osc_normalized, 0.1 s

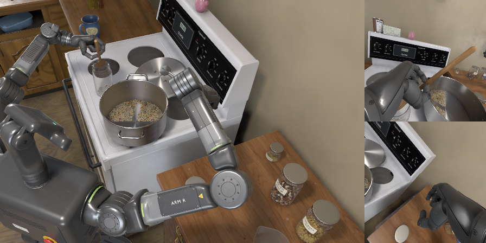R 425 -328 340, 0 0 -100, 91 -42 0, 17, tips 17 24 107, 17 70 108, 6 44 74, -10 40 66, -22 39 60. L 619 171 274, -26 -78 -57, -84 47 -26, 1, tips 18 -34 106, 19 -55 108, 6 -45 63, -10 -43 56, -22 -42 50. Camera -290 -473 1112, 63 18 -76, 34 -94 6

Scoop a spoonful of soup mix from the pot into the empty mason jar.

[0.001, 0.003, 0.000, 0.000, 0.000, 0.000, 0.65, 0.000, 0.000, 0.000, 0.000, 0.000, 0.000, 0.000, 0.000, 0.000, 0.000, 0.000, 0.000, 0.000, 0.000, 0.000, -0.031, -0.019, 0.053, 0.033, -0.023, -0.027, 1.00, 0.000, 0.000, 0.000, 0.000, 0.000, 0.000, 0.000, 0.000, 0.000, 0.000, 0.000, 0.000, 0.000, 0.000, 0.000]
